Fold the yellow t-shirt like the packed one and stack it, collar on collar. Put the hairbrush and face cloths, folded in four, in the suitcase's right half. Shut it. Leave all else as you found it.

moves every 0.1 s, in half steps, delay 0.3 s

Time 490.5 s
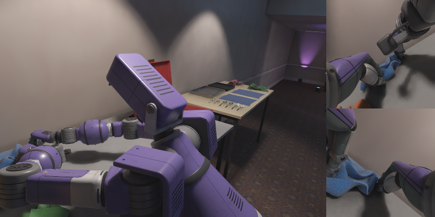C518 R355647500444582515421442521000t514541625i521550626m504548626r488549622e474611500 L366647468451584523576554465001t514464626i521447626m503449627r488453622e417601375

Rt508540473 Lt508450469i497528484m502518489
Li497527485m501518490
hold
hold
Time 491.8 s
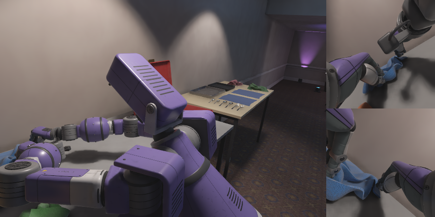C518 R355643500444582515421442521000t513549622i521549625m503547625r488547622e475609502 L366643468451584523576554465000t515461625i522447626m504449627r488453622e417599374

R501490502t502495502i500501500m501504501r500504500 L500488500
R501496502t501494502i500502501m500504501
Rt500494501i501501500
Rt500504497i500494498m500500499
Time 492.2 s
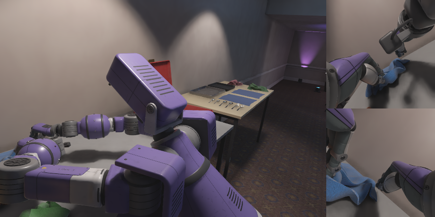C518 R356639500444582514421442521000t513549622i521549625m503547625r488547622e476607504 L366639468451584523576554465000t515461625i522447626m504449627r488453622e417597374

Ri500494498
Rt500501499i500497499m500501500
R508498503t500497500i499500500m499504501r500503500 L499490503
R523494506500498500500t499486502i501510502m499513502r499512501 L501476506500502500500
R540488514500496500500t499476501i500521501m498520501r500517500 L501456511500504500500
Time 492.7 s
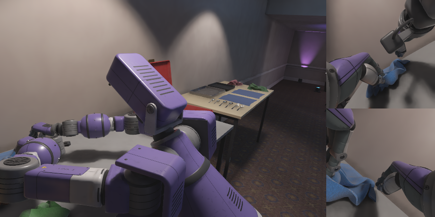C518 R356638501444582515421442521000t514546622i523552626m504549625r488551622e476607504 L366638468451584523576554465000t515461625i522447626m504449627r488453622e417596374

R554486520500494500500t500477501i500520501m501517500r500519500 L503446514500506500500
R560484522499494498500i499516499m501513500e555484553 L505438515500508500500e501462502
R562486521499494498500i498506498m501507500r500507499e557482552 L505438515500508500500e504460505
R564482522500492500500t501498500 L508436516500506500500e503462505
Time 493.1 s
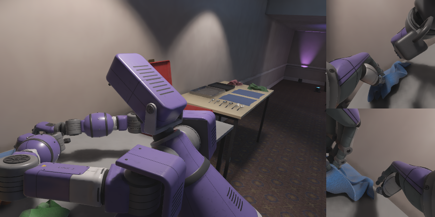C518 R361637502444582514421442520014t514533624i524561628m502562626r487561622e480606509 L366633469451584524576554464000t515461625i522447626m504449627r488453622e417594374

R564486522500492500500t501500500 L511440517500506500500e504468503
R562484521500494500500i499499500m501500500r500501500 L513440518501508502500e504470503
R562486521499494498500 L513444518501508502500e504468505
R560484522 L516444519501508502500
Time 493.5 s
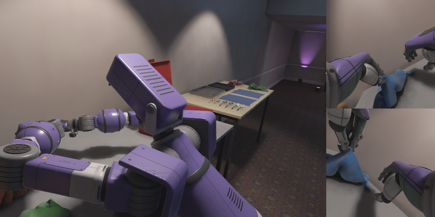C518 R374634506443582511420442516041t514518624i522575626m503574626r487574621e492604520 L367621472452584526574554460000t515461625i522447626m504450627r488453622e417587374

R561480524500496500500 L520446519500508500500
R562482521500496500500 L522446518500510500500
R562482523499494498500 L525446519501510502500
R562482521499494498500 L526448521501510502500
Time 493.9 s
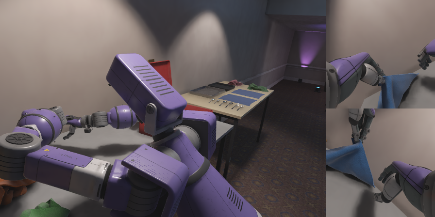C518 R387630511443582509419442513041t515519624i521574626m504575626r487575621e505601527 L370608476453583529571555456000t515461625i522447626m504450627r488453622e418580375

R562482521500496500500 L528450522501508502500
R562484521500496500500 L528450520501508502500e509470509
R563482520500496500500 L529448519501510502500e510468506
R563482520500494500500 L529448519501510502500e511468508
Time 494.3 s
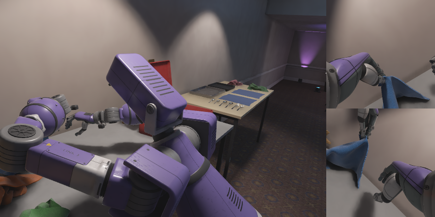C518 R400626515443582507419442510041t515519624i521574626m504575626r487575621e519598532 L375597480454583533567556452000t515461625i522447626m504450627r488453622e419575377

R562486518499494498500 L529452517500508500500
R561482519499494498500 L529450517502506499500
R562482518500494500500 L528450515500506500500
R562482517500494500500 L529450515500506500500
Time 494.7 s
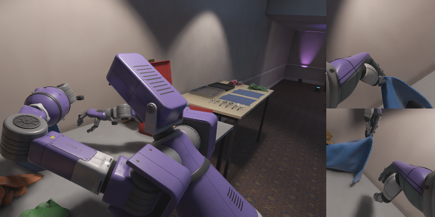C518 R414623519442582505419442507041t515519624i521574626m504575626r487575621e534595533 L381586485456582536563557448000t515461625i522447626m504450627r488453622e421569379

R563482516500494500500 L534450515500506500500
R562482517500494500500 L533452513500506500500
R556484515499494498500 L530458512500506500500e515472508
R546488513499494498500 L525464510500506500500
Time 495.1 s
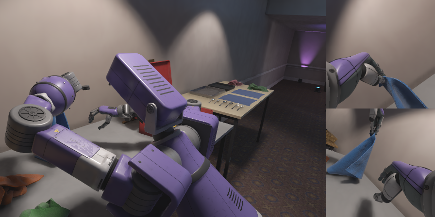C518 R427619523442582503418442504041t515519624i521574626m504575626r487575621e548592532 L387576488457582538561557445000t515461625i522447626m504450627r488453622e423564381

R535490507 L519472506
R521494503500498500500 L513482503
L505494502
hold
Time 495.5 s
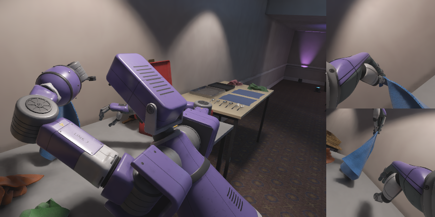C518 R439615526443582500418443501041t515519624i521574626m504575626r487575621e560593530 L394567491459582540558557442000t515461625i522447626m504450627r488453622e426559383

R498500501
hold
hold
hold
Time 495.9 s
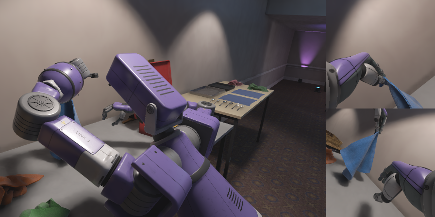C518 R441615526442582500418442500041t515519624i521574626m504575626r487575621e563593529 L396565491459582540558557442000t515461625i522447626m504450627r488453622e427557384

hold
hold
hold
hold
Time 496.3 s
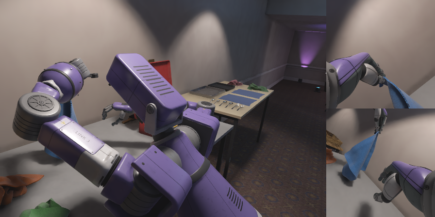C518 R441615527443582500418443500041t515519624i521574626m504575626r487575621e563593529 L395565491459582540558557442000t515461625i522447626m504450627r488453622e427557384

hold
hold
hold
hold
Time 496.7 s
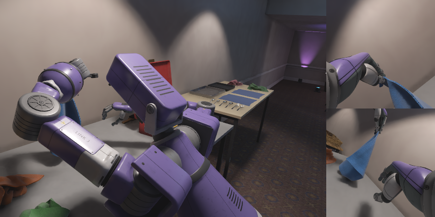C518 R441615527443582500418443500041t515519624i521574626m504575626r487575621e563593529 L395565491459582540558557442000t515461625i522447626m504450627r488453622e427557384

hold
hold
hold
hold
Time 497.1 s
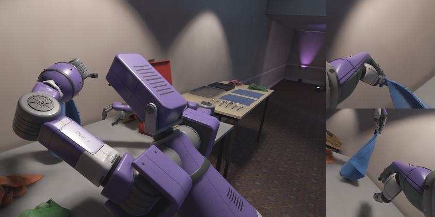C518 R441615527443582500418443500041t515519624i521574626m504575626r487575621e563593529 L395565491459582540558557442000t515461625i522447626m504450627r488453622e427557384

hold
hold
hold
hold
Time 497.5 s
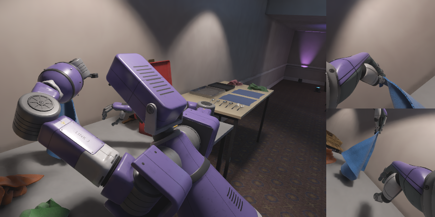C518 R441615527443582500418443500041t515519624i521574626m504575626r487575621e563593529 L395565491459582540558557442000t515461625i522447626m504450627r488453622e427557384

hold
hold
hold
hold
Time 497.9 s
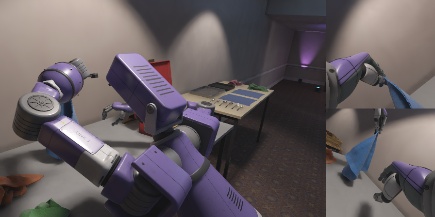C518 R441615527443582500418443500041t515519624i521574626m504575626r487575621e563593529 L395565491459582540558557442000t515461625i522447626m504450627r488453622e427557384

hold
hold
hold
hold
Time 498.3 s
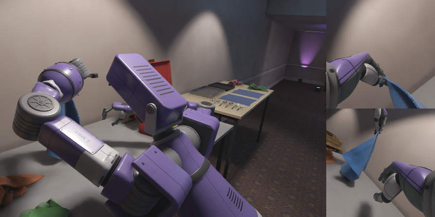C518 R441615527443582500418443500041t515519624i521574626m504575626r487575621e563593529 L395565491459582540558557442000t515461625i522447626m504450627r488453622e427557384

hold
hold
hold
hold
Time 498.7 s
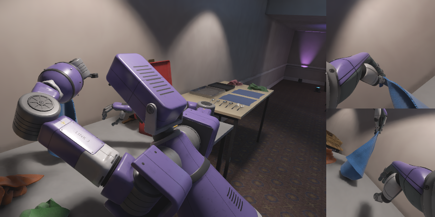C518 R441615527443582500418443500041t515519624i521574626m504575626r487575621e563593529 L395565491459582540558557442000t515461625i522447626m504450627r488453622e427557384

hold
L500500500500502500500
R502500499496500500500 L501498497500506500500
R504500498491502500500 L504498494500510500500
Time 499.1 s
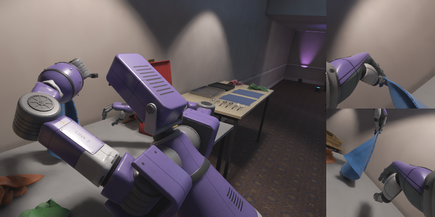C518 R441615527443582500418443500041t515519624i521574626m504575626r487575621e563593529 L395565491459582540558557442000t515461625i522447626m504450627r488453622e427557384

R504502498487504500500 L506498490500514500500
R505502496484504499500 L507498488500518500500
R505502496481506498500 L507498488500522500500
R505502493481506498500 L508500485500522500500
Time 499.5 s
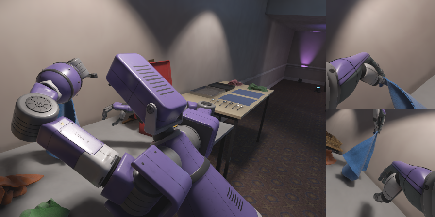C518 R442615526443582498418443502041t515519624i521574626m504575626r487575621e563593529 L396564491461582542556557440000t515461625i522447626m504450627r488453622e426558382

R505502496481506498500 L509498487500522500500
R505502496481504498500 L509498487500522500500
R505502496481504498500 L507498488499520498500
R506502495481504498500 L507498488499520498500
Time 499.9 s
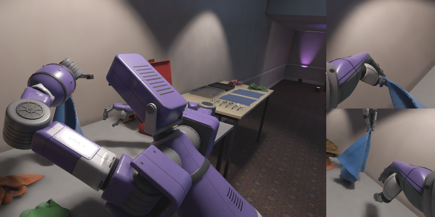C518 R442615525443582490418444513041t515519624i521574626m504575626r487575621e564593528 L398564488467582547547558433000t515461625i522447626m504450627r488453622e424560377

R506500495481506498500 L507498488500522500500e496508478
R505502496482506500500 L507498488500522500500
R505502496482506500500 L507498488500520500500
R505502496481504498500 L508498489500520500500
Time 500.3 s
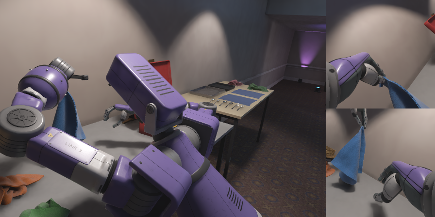C518 R444615524444580480418448523041t515519624i521574626m504575626r487575621e565593528 L400564486475582551536557426000t515461625i522447626m504450627r488453622e423563372

R505502496481504498500 L508498489500522500500
R506502495481506498500 L507498488500522500500
R505502493481506498500 L507498488499520498500
R504502494482504500500 L509498487499520498500
